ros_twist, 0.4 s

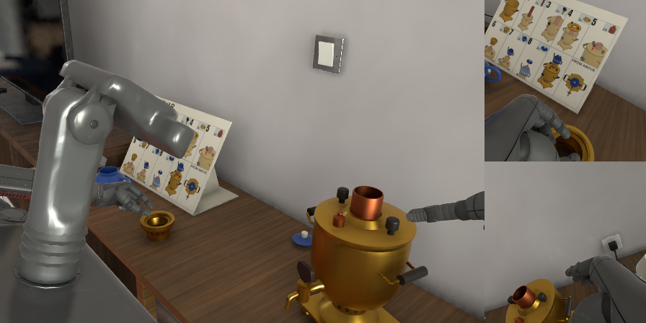R 495 -262 405, 24 84 -48, 95 -31 -7, 96, tips 15 -12 123, 21 106 124, 4 106 125, -13 107 122, -28 104 102. L 471 469 90, 60 -54 -59, -67 -75 0, 11, tips 16 -28 124, 15 -65 126, 6 -43 74, -10 -40 66, -21 -39 59. Camera -2 -432 652, 61 69 -39, 76 -65 4

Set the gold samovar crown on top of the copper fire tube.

right_twist: {linear: {x: 0.000, y: 0.000, z: 0.000}, angular: {x: 0.00, y: 0.00, z: 0.00}}
right_gripper: {position: 0.096}
right_thumb: {thumb_x: 0.000, thumb_y: 0.000, thumb_z: 0.000}
right_index: {index_x: 0.000, index_y: 0.000, index_z: 0.000}
right_middle: {middle_x: 0.000, middle_y: 0.000, middle_z: 0.000}
right_ring: {ring_x: 0.000, ring_y: 0.000, ring_z: 0.000}
right_little: {little_x: 0.000, little_y: 0.000, little_z: 0.000}
left_twist: {linear: {x: -0.011, y: 0.047, z: -0.039}, angular: {x: -0.03, y: -0.03, z: 0.06}}
left_gripper: {position: 0.012}
left_thumb: {thumb_x: 0.000, thumb_y: 0.000, thumb_z: 0.000}
left_index: {index_x: 0.000, index_y: 0.000, index_z: 0.000}
left_middle: {middle_x: 0.000, middle_y: 0.000, middle_z: 0.000}
left_ring: {ring_x: 0.000, ring_y: 0.000, ring_z: 0.000}
left_little: {little_x: 0.000, little_y: 0.000, little_z: 0.000}
